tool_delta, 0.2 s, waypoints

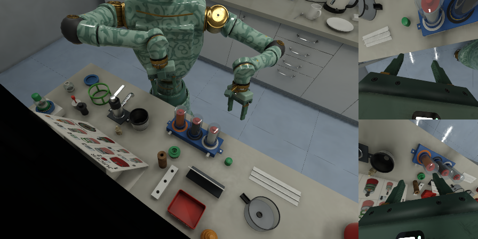R -44 639 592, 14 97 -22, 99 -12 10, 72. L 277 722 537, 6 94 -33, -48 31 82, 72. Base. Camera 898, 2 82 57, 100 -3 0

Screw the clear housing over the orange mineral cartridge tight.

R504493496495496494500 L500500500500500500500 B500500500
